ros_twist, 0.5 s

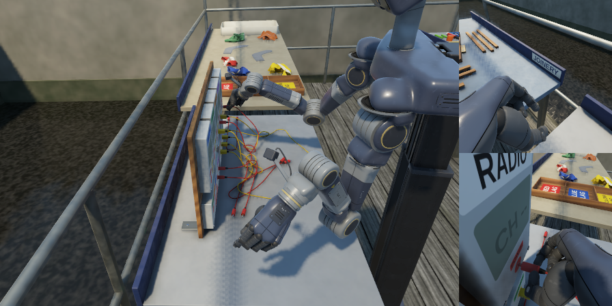R 629 -361 190, 52 7 -85, 19 -98 3, 2, tips 18 34 106, 18 56 108, 6 45 63, -10 43 56, -22 42 51. L 378 460 243, 61 -8 -79, -17 -98 -3, 15, tips 15 -26 124, 15 -68 126, 6 -44 74, -10 -40 66, -21 -39 59. Base. Camera 252 985 809, 23 -82 -53, -97 -25 -3

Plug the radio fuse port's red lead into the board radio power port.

right_twist: {linear: {x: 0.017, y: 0.013, z: 0.003}, angular: {x: 0.00, y: 0.01, z: -0.02}}
right_gripper: {position: 0.000}
right_thumb: {thumb_x: 0.000, thumb_y: 0.000, thumb_z: 0.000}
right_index: {index_x: 0.001, index_y: -0.002, index_z: -0.002}
right_middle: {middle_x: 0.000, middle_y: 0.000, middle_z: 0.000}
right_ring: {ring_x: 0.000, ring_y: 0.000, ring_z: 0.000}
right_little: {little_x: 0.000, little_y: 0.000, little_z: 0.000}
left_twist: {linear: {x: -0.001, y: 0.000, z: 0.000}, angular: {x: 0.00, y: 0.00, z: 0.00}}
left_gripper: {position: 0.014}
left_thumb: {thumb_x: 0.000, thumb_y: 0.000, thumb_z: 0.000}
left_index: {index_x: 0.000, index_y: 0.000, index_z: 0.000}
left_middle: {middle_x: 0.000, middle_y: 0.000, middle_z: 0.000}
left_ring: {ring_x: 0.000, ring_y: 0.000, ring_z: 0.000}
left_little: {little_x: 0.000, little_y: 0.000, little_z: 0.000}
cmd_vel: {linear: {x: 0.000, y: 0.000}, angular: {z: -0.002}}
